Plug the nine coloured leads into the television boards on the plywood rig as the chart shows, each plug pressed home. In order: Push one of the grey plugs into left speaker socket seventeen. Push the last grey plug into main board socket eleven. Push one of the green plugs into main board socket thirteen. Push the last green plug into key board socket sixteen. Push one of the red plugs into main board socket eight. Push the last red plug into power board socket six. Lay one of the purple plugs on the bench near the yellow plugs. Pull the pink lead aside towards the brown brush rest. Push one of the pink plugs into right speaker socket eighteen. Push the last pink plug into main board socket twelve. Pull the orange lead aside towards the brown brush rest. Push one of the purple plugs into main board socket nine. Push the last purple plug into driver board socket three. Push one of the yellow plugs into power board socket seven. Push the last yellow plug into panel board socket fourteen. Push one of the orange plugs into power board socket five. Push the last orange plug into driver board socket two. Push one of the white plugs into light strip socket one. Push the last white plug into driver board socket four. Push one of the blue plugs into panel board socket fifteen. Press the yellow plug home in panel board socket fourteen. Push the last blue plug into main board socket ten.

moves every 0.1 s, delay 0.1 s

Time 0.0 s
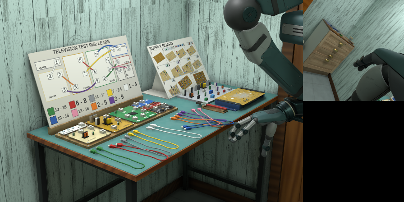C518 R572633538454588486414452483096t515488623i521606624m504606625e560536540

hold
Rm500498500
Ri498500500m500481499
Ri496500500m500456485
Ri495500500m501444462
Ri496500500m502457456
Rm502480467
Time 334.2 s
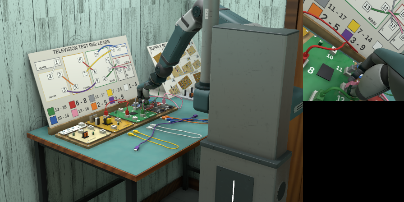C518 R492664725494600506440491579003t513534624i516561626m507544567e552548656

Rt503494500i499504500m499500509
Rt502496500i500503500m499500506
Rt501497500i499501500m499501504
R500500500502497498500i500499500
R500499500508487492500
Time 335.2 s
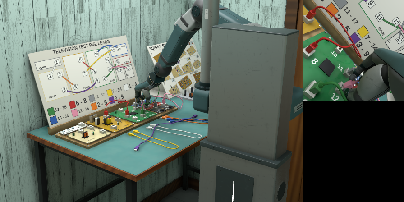C518 R492664726503598517425491566010t516529624i515564625m506544576e551547655

Rt500504500i500501500m500500499
hold
Rt500505500
Rt500504500i500501500
Rt499504500
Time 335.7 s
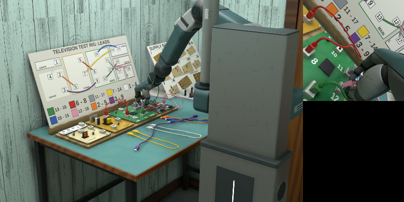C518 R492664726503598517425491566005t516534624i515565625m506544575e551547655

Rt500504500
Rt500504500i500501500
Rt500503499i500498500m500499499
Rt501507497i501492498m500500497
Rt501512495i502487496
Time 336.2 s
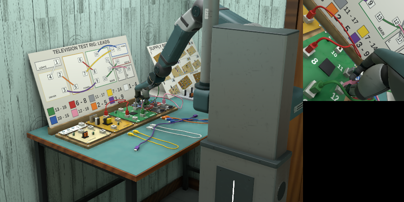C518 R492664726503598517425491566002t516537624i516564625m506544574e551547655

Rm500500497
Ri501489497m500500497
Rm500500497
R500499500m500500497
Rm500500497
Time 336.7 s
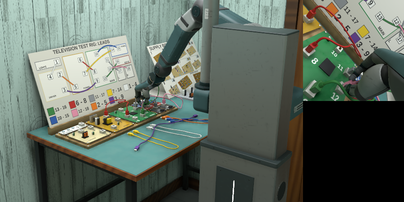C518 R492664726503598517425491566001t516537624i516562625m506544570e551547655

hold
Rm500500497
hold
Rm500500497
hold
R500500498498502502500m500500497
R500500497497504503500
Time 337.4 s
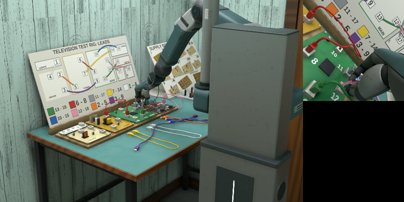C518 R492664726503598517425491566001t516537624i515562625m506544565e551547655

R501500497500501501500
R502501497502497498500
R502502499500500499500
R501502500497505502500
R500502502498503502500
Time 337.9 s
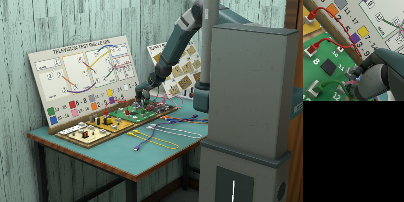C518 R493664725502599516427491568000t515538623i515562625m506544563e551547655

R500502502501499499500
R501503500502496497500
R502503498502496498500
R501504499500500500500
R500504501498503502500
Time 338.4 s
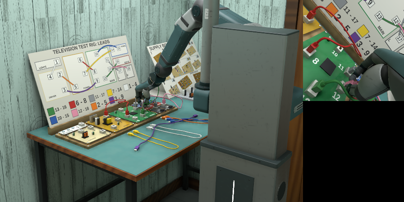C518 R493664725503599517425491566000t515538623i515562625m506544563e551547655

R500502502498503502500
hold
hold
hold
R499503500502497498500t501513496i502488496m500501500
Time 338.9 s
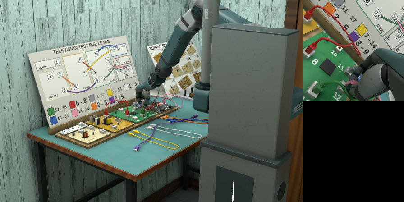C518 R493664725501599515428491569000t515538623i515562625m506544563e551547655

R498504499503494497500t501514495i502486495
R499505499501497498500
R501505500499502501500
R502505500500501500500
R502506500501498499500
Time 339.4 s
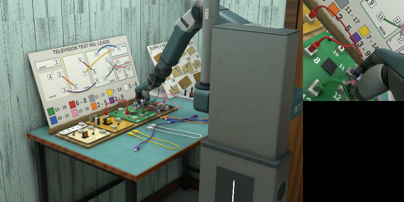C518 R493664725502599517426491567000t515538623i515562624m506545563e551548655

R501507500500499499500
R499507500498502501500
R499507501499501500500
R499507501500499499500
hold
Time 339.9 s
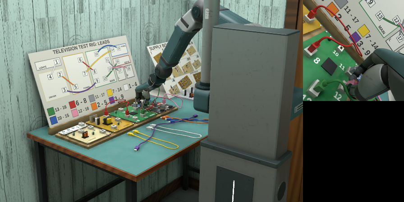C518 R493665725503598517425491566000t515538623i516561624m506545563e551548655

R500507500
hold
hold
R500505501
R499503501
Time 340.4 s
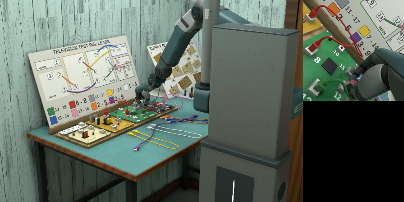C518 R493665725503598517425491566000t515538623i516561624m506545563e551548655

R497503500500499499500
R497504499501498499500
hold
R500504499499501501500
R502505500498503502500
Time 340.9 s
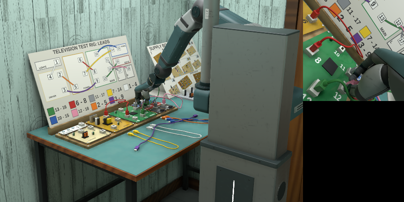C518 R492665725504598518424491564000t515538623i516561624m506545563e551548655

R503505500498503502500
R502505501499501500500
R501506502500499499500
R499506502501497498500
R498506501502497498500
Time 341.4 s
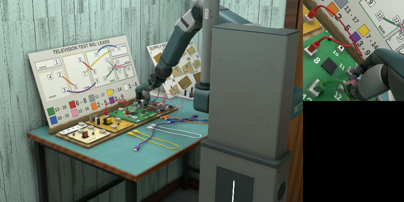C518 R493665725503598517425491566000t515538623i516561624m506545563e551548655

R497507500500499499500
R498507499499501501500
R500508500498503501500
R502507500498503501500
R501507501499501500500
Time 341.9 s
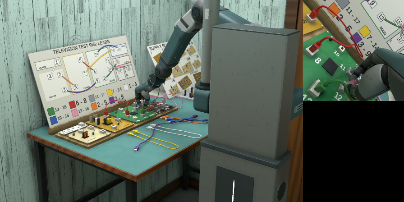C518 R493665725503599517426491566000t514538623i516561624m506545563e551548655

R500507501501499499500
hold
hold
hold
R500503501t502513496i502489497
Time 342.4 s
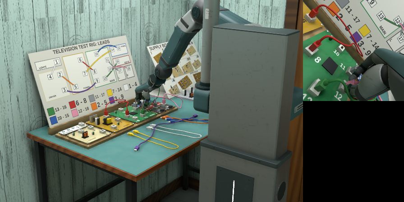C518 R493665725503598518425490566000t514538623i516561624m506545563e551548656

R500499501t502511497i501490498
R499494501t502510497i501491498
R499491500t502510497i501492498
R499492500
R500496499
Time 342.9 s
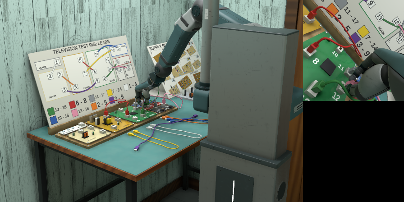C518 R493663725503598517425491566001t515538624i515562625m506545563e551546655

Rt501509497
hold
R500500500500500500500t501510497
R502502500498502500500i502490497
R503503499496504500500t502511497
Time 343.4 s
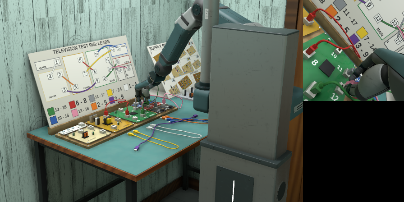C518 R493663725503599516426491567001t515538624i515562625m506545563e551546655

R502503500
R500503502
R499504502t501511496i501489497
R499504502
R500503500
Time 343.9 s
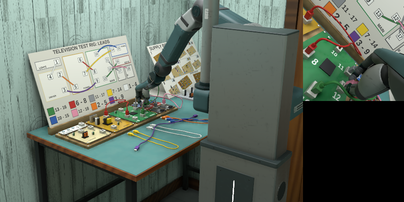C518 R493664726503599513427493568000t515538624i515562625m506545563e551548655

R501503498
R500503497500500500500
R498503496
R498503497
R498503499
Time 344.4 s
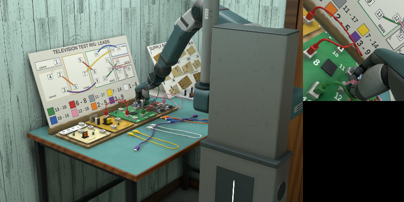C518 R492664725503599513427493568000t514539624i515562625m506545563e551548655

R500503499
R501503498
hold
R500503499
hold
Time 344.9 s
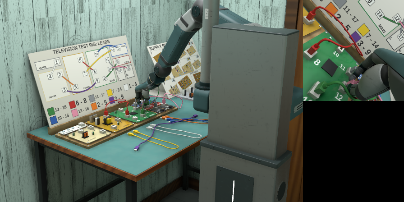C518 R492665725503599513427493568000t514539624i515562625m506545563e551548655

hold
R499503499501498498500t503514495i503486495
R499503499502496497500
R500503498503495497500t503515495
R500503497502496498500i502486495
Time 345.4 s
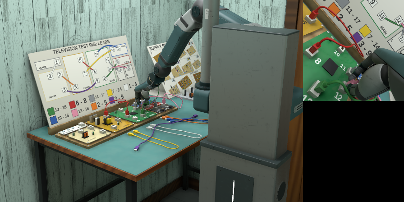C518 R492665725505599516424493565000t514539624i516562625m506545563e551548655

R500503499500500500500
R500503501497504502500
R500503501496506503500
R499504501496506503500
R500504499499501500500
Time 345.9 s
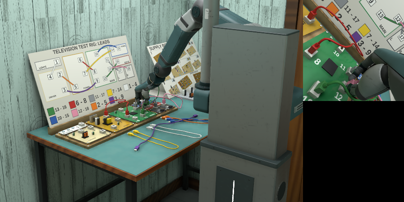C518 R492665725502599512428493569000t514538624i516562625m506545563e551548655

R500504497503495497500
R500505498502497498500
R500505500499501501500
R500505500499501500500
R500506499500498499500
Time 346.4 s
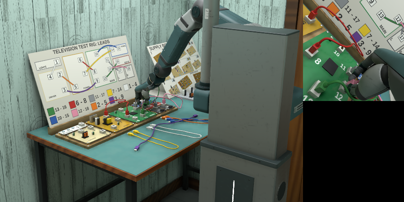C518 R492665725504599515426493567000t514539624i516562625m506545563e551548655

hold
R500506499499500500500
hold
R500506500499501500500
hold
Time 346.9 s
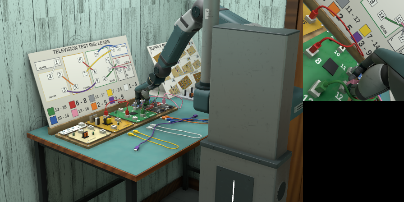C518 R492665725504599514426493567000t514538624i516562625m506545563e551548655

hold
R500504499
R500503499t503514495i501487496
R500503500498504502500
R500502500495508504500
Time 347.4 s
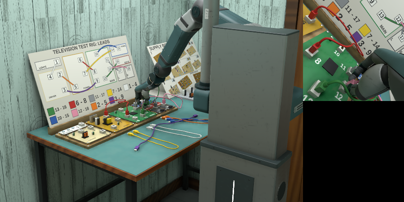C518 R492665725503599513427493568000t514538624i516562625m506545563e551548655

R500502501494510505500t503513496i502488497
R500503501495509505500
R501503500496507504500
R501504499497505503500
R500505499498503502500
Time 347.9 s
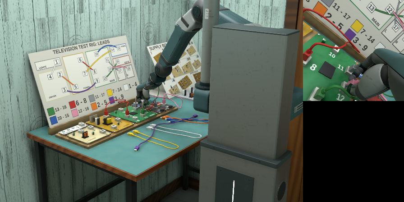C518 R493665725496600506438493578000t513539624i516562625m506545563e551548656

hold
R500505499501498499500
R500505499502495497500
R500506499501497498500
R500506499499500500500
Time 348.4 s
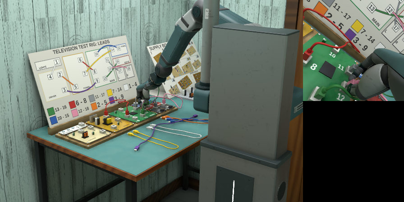C518 R493665725497600507436493576000t513539624i516562625m506545563e551548656

hold
R500506499499501500500
hold
hold
R500505500498502501500t504515495i502485495
R501504501498504502500
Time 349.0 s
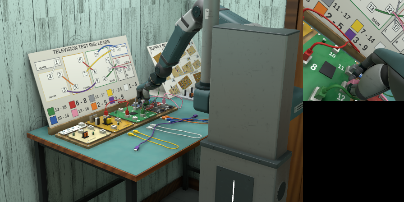C518 R493665725497600507437493577000t513539624i516562625m506545563e551548656

R501504502497505502500
R501504502498504502500
R502505501
R502505501500500500500
R501505501499501500500
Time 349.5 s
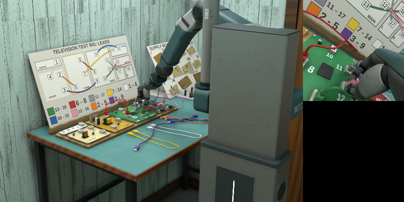C518 R493665725494600505441493581000t513538624i516561625m506545563e552548656

R500506500
R499506499500500500500
R499506498501498498500
R499507499500499499500
hold
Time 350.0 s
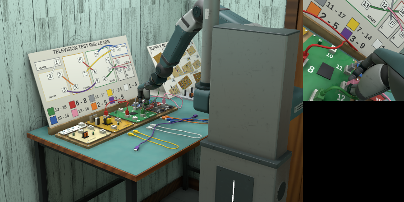C518 R493665725494600505441493580000t513538624i516561625m506545563e552548656

R500507499
hold
hold
R499506498501497498500t504518493i502483494
R498506498502494496500t504519493i502482494
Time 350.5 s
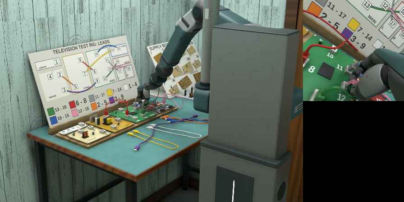C518 R493665725494600505441493580000t513539624i516561625m506545562e552548656

R497506498503493496500i503482493
R498506499502495497500
R499507500500499499500
R501507500498503501500
R502507499499501500500
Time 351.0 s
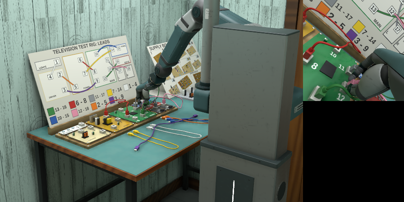C518 R492665725498600508435493576000t513538624i517561625m506545562e551548656

R501508498501498498500
R500508499500499499500
R499508499498503501500
R498508500498502501500
R498508500500498499500
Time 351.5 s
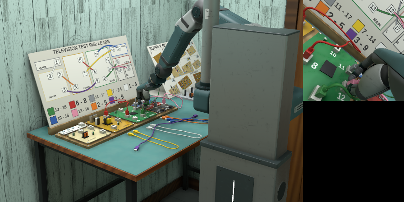C518 R492665725497600507437493577000t512538624i517561625m506545562e551549656

hold
R500508499500500499500
R500508499499501500500
hold
hold
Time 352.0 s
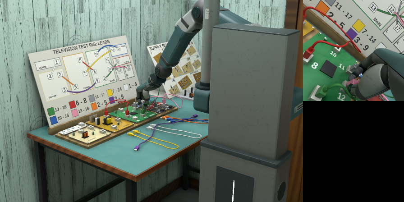C518 R493666725498600508436493576000t512538624i517561625m506545562e551549656

R499506500498502501500
R499505500497504502500
R499505501497506504500
R500505501496507504500
R500505500497505503500i501484494
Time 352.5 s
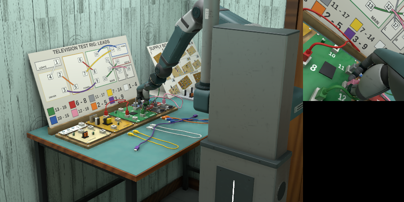C518 R493665725493600504442493581000t512538624i517561625m506545562e551549656

R500506499498503502500
R501506498500500500500
R501506499501498498500
R501507500500500500500
R501507500498503502500
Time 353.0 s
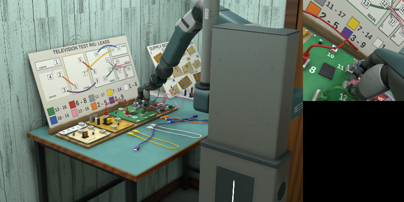C518 R493666725492600504443493582000t511539624i516561625m506545562e551549656

R500507501499502501500
R498507501500498498500
R498507500500499499500
R499507499499501501500
R501507499500500500500
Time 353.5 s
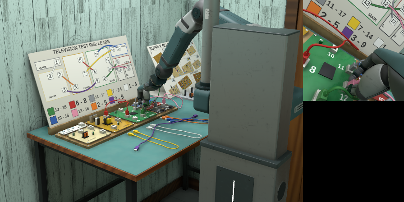C518 R492666725492600503443493582000t511538624i516561625m506545562e551549656

R501507499501498498500
hold
R500507500499501500500
hold
hold
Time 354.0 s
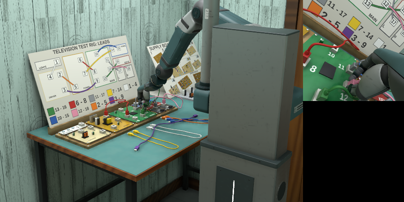C518 R492666725492600504443492582000t511538624i516561625m506545562e551549656

R500508500
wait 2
R501508499
R501508500
R500508500
hold
